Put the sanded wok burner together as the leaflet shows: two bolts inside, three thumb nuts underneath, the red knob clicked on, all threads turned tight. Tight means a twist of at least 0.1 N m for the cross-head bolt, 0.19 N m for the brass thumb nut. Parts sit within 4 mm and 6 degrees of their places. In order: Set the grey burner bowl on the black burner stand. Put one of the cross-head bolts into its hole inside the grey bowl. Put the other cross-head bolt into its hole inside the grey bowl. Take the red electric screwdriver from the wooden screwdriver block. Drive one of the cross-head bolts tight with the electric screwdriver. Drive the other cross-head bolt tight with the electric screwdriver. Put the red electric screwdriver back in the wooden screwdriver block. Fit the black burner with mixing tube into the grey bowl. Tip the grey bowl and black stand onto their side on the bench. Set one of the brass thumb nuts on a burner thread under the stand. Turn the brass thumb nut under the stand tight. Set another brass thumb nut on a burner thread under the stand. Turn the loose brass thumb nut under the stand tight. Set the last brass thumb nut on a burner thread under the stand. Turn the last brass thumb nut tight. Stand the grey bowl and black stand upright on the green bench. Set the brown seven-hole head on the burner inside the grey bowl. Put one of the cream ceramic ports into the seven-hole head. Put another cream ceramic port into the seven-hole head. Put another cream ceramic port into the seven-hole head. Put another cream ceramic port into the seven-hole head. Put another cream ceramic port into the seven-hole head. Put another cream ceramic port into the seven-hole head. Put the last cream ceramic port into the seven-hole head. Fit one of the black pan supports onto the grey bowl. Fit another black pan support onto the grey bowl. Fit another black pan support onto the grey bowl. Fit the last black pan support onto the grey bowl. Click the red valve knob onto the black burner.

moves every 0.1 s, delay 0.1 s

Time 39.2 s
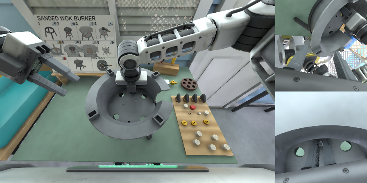C552 R497589318500598517600500499012e566516308 L455550294565574484576439522058e375538253 E500552

hold
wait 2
R501494500
R501481500
R504468498499500500503
R509458493
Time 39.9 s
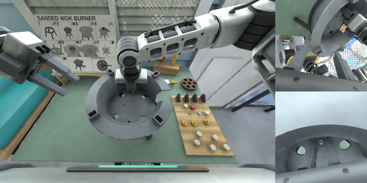C552 R497585318500598517600500499020e567514307 L455550294565574484576439522058e375538253 E500552

R520455487498500500500
R534458481496500500500e537478485
R547467479495500500500e548484480
R554477479495500500500e554493476
R559488482495500500500e557503472
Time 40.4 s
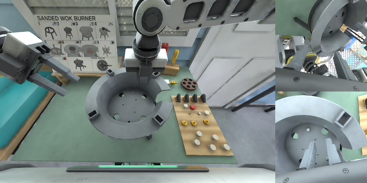C552 R511564311500599513600500499023e583504301 L455550294565574484576438522058e375538253 E500552

R562496485494500499500e557511468
R562504488493500499500e556516463
R562511491493500500500e551519458
R561518494493500500500e545524457
R560523497494500499500
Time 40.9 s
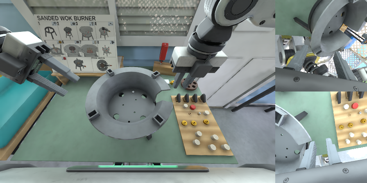C552 R543562304499600503600501499023e612509282 L455550294565574484576438522058e375538253 E500552

R557528500494500499500
R554533502494501499500
R551538503494501499500
R546542504495500499500
R541547505495500500500
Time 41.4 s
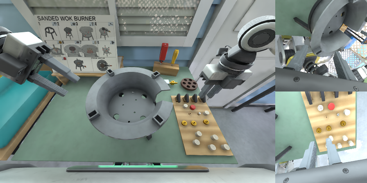C552 R572578304499600491600500499023e627523262 L455550294565574484576438522058e375538253 E500552

R535552505496500500500
R527553505497500499500
R518551504497500499500e498507509
R509544502
R503534501
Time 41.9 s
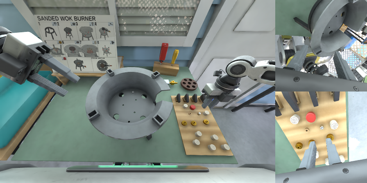C552 R589605306500599483600500499023e629529259 L455550294565574484576439522058e375538253 E500552

R501522500500500500500
R500510500
hold
hold
hold
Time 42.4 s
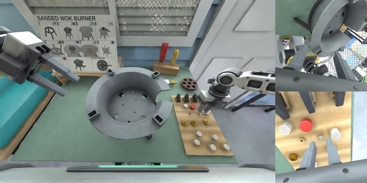C552 R590615306500598483600500499023e627531262 L455550294565574484576439522058e375538253 E500552

R500506500
R499513500
R499516500
R500513500
R500508500
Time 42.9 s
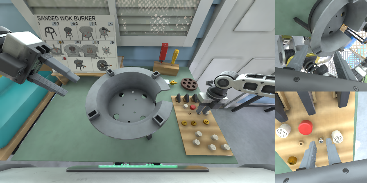C552 R589619306500598483600500499023e627533263 L455550294565574484576439522058e375538253 E500552

R500503500
hold
R500500500500500500497
hold
hold
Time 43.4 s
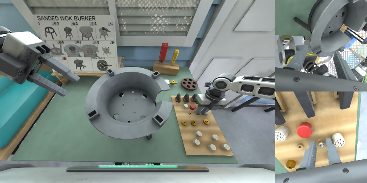C552 R590622306500598483600500499020e626533264 L455550294565574484576439522058e375538253 E500552

R500500500500500500497
hold
R500500500500500500497
hold
R500499500500500500497
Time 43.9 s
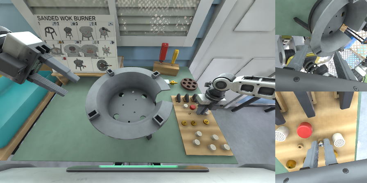C552 R590622306500598483600500499014e626533264 L455550294565574484576439522058e375538253 E500552

hold
R500500500500500500497
hold
hold
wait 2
R500486500
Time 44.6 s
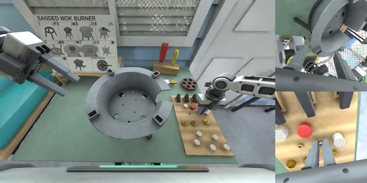C552 R590621306500598483600500499010e627533264 L455550294565574484576439522058e375538253 E500552

R499471500
R493454501
R486444500
R478440500e499484502 Le500499500
R470441500e496482510
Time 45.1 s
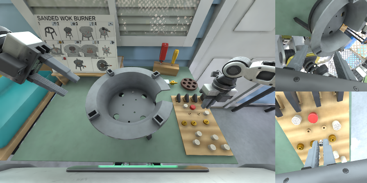C552 R586600306500599483600500499010e628529260 L455550294565574484576439522058e375538253 E500552

R462444500
R458448499
R453452497
R449456495
R446462493e473476535
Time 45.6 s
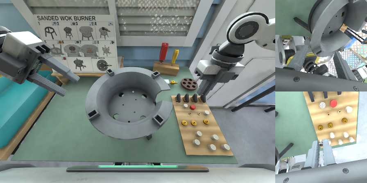C552 R564572306500599483600500499010e623520270 L455550294565574484576439522058e375538253 E500552

R443467492e468474535
R440474489e462475535
R437481487e457479535
R437490484e453480532
R436498481
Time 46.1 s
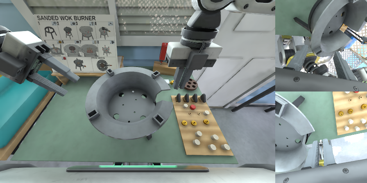C552 R532558300500599483600499499010e604507289 L455550294565574484576439522058e375538253 E500552

R438508478
R441517477
R446528476
R453536476
R467539481
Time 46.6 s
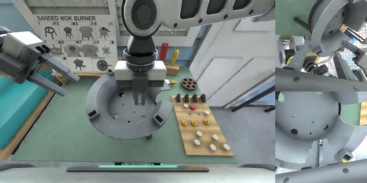C552 R501566287501598483600499499010e575503303 L455550294565575484576439522058e375538253 E500552

R480538488e474513507
R492535495
R498529499
R500517500
R500506500
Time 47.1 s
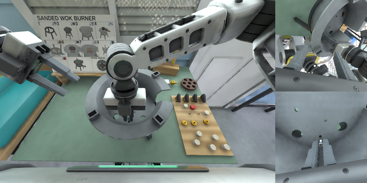C552 R494583283500598482600499499010e562510307 L455550294565574484576439522058e375538253 E500552

hold
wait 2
R500502501
R500504500
R500506500
R500506500
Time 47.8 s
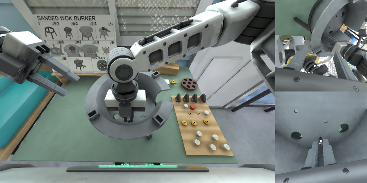C552 R494585283500598483600500499010e562512307 L455550294565574484576439522058e375538253 E500552

R499505500
R499505500
R500505500
R500505500
R500503500
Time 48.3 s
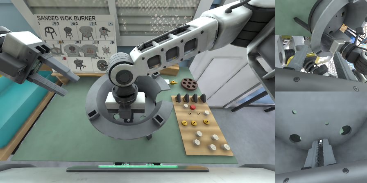C552 R494588283500598483600500499010e562513308 L455550294565574484576439522058e375538253 E500552

hold
hold
R499500501500500500510
hold
hold
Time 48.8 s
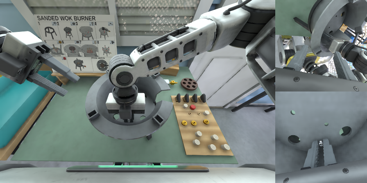C552 R494588283500598482600500499020e561514308 L455550294565574484576439522058e375538253 E500552

hold
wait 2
R500493500
R500481500
R501474504500500500540
R501473512500500500540
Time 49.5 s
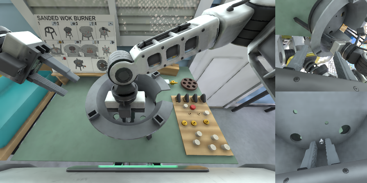C552 R494585283500598482600500499020e562512307 L455550294565574484576439522058e375538253 E500552

R504471526502500500540
R509465540504501500517
R515462548507502499500e519480491
R520464552509502499500e519480490
R524466554511502499500e519483490
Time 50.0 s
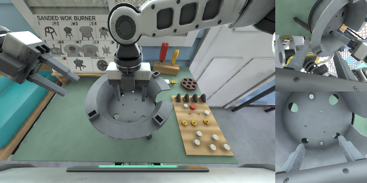C552 R497567299500599488600500497075e569504304 L455550294565574484576439522058e375538253 E500552

R527469556512503498500e518486490
R529473557513503498500e516489491
R531477558514503498500e516492492
R533480559515503498500e515495493
R534484559515504498500e513498494
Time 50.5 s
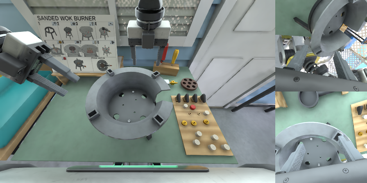C552 R512552329502599510600498492075e579498299 L455550294565574484576438522058e375538253 E500552

R534489560515504498500e511501496
R534494561515503498500e509504498
R534501560515503498500e507508501
R533508560514503499500e505513504
R531517559513503499500e501516507
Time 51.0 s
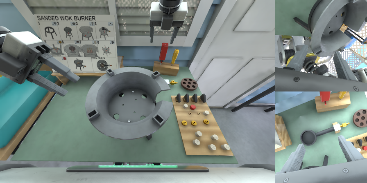C552 R530547361507593536599498485075e584499298 L455550294565574484576439522058e375538253 E500552

R528526557512503499500e497520509
R522532551511502499500e493523511
R516536544509502499500
R510535534507501499500
R504529524
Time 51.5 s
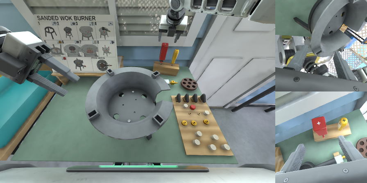C552 R544560389511584553598499480075e582510303 L455550294565575484576439522058e375538253 E500552

R501520514502500500500
hold
R499503501
hold
hold
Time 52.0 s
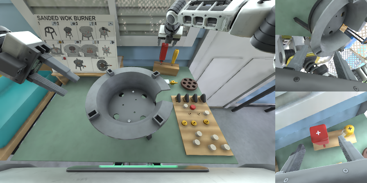C552 R546568396512582556598500480075e579516305 L455550294565574484576439522058e375538253 E500552

hold
hold
R499500499
hold
hold
hold
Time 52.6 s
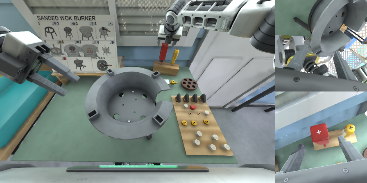C552 R546568396512582556598500480075e579516305 L455550294565574484576439522058e375538253 E500552

R501512508501501500500
R502523515
R502530519500501499500
R503527519
R503525517
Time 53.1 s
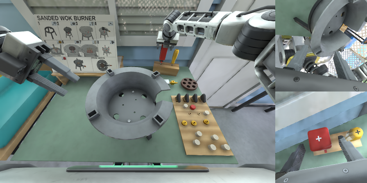C552 R546578402513582556598499478075e574522307 L455550294565574484576439522058e375538253 E500552

R503520514
R502512508
R501504503
hold
R499500500501500500460
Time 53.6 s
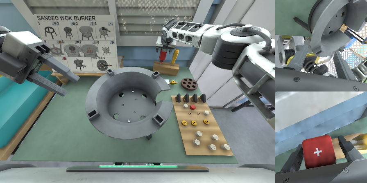C552 R548585407513582556598499478075e565530309 L455550294565574484576439522058e375538253 E500552

R499500500500501500460
R500499500500501500460
R500499500500500500490
R500499500500499500490
R500499500500500500490
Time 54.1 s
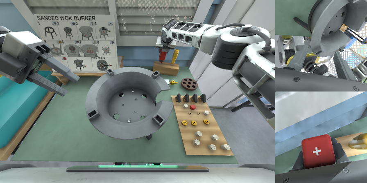C552 R547585407514581556598499478042e565530309 L455550294565574484576439522058e375538253 E500552

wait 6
R501498500
hold
hold
hold
R500484500
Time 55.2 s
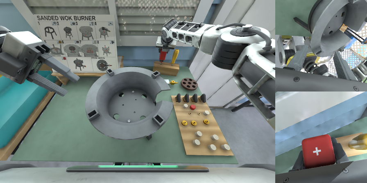C552 R548585407513582556597499478042e565530309 L455550294565574484576439522058e375538253 E500552

R500469500e503482499
R500454499500499500500e504474499
R499448497500498500500e507472496
R494448487500494500500e520469493
R487452475500488500500e534468488
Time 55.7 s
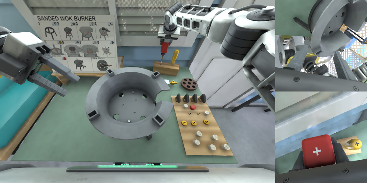C552 R548568406513582557598499479042e567520308 L455550294565574484576439522058e375538252 E500552

R481455463500482500500e542470483
R476457455500478501500e541473481
R472461450499475500500e537478478
R470463447499472500500e531483480
R468465446499469500500e526488482
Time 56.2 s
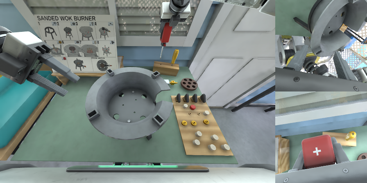C552 R537545387494581558599499512042e587505300 L455550294565574484576438522058e375538253 E500552

R467467445500468500500e521491484 L500500500
R465470444500467500500e515494488
R464472443499467500500e510496492
R463474442499467500500e505496495
R462478441500468500500e500496498
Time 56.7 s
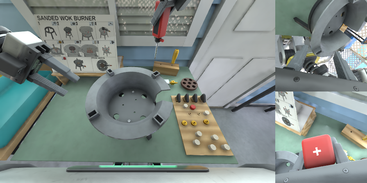C552 R520528358464582544576499565042e597501292 L455550294565574484576438522058e375538253 E500552

R460485441500469501500e495498502
R459493442499471501500e490499506
R462508449499474500500e489504509
R467524458499478500500e490510511
R476540471499481501500e495521512
